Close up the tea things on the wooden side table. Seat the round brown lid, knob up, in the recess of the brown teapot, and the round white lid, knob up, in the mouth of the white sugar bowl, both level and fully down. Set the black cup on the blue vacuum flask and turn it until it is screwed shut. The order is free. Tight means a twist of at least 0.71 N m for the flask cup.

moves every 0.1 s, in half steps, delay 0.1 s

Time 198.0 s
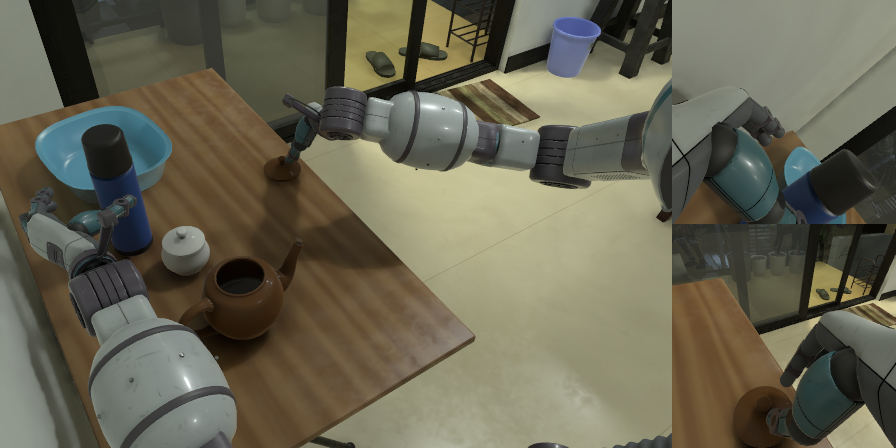C544 R486693517453588509519500598016t522533653i523583654m509554592e620669480 L408658430504524597600499496112t521508653i530376655m506376655e504653287

R479522501t499500500i500499500m500499500
R492520502t500502500i500498500
R497518499t500502501i500498501m500500502e499502498
R500514500i500496500
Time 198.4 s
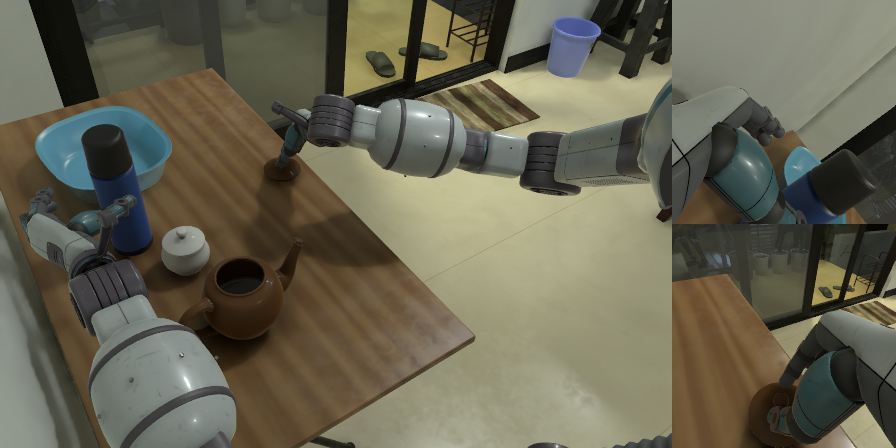C544 R481698518452587509519500598014t521534653i523582655m509554592e616671478 L408659430504524597600499496112t521508653i530376655m506376655e504653287

R500508500t500504500i500496500
Rt500505500i501495500 L500500500
Rt500506500i501496500
Ri501495500
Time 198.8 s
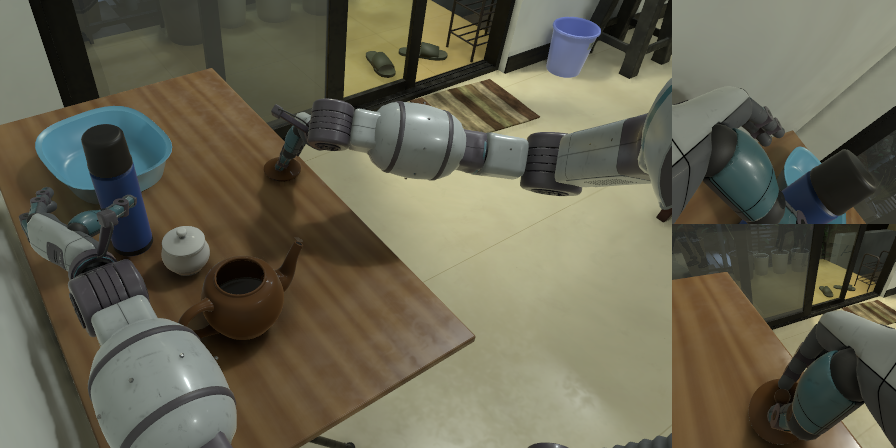C544 R481699518452587509519500598008t522537654i523578655m509554593e616671478 L408658429504524597600499496112t521508653i530376655m506376655e504653287

Rt499507499i500495500
Rt500505498i500497499
Rt500509497i501494497m500500497
Rt501513496i502489496m500499496
Rt501514496i502488496
Rm500500496
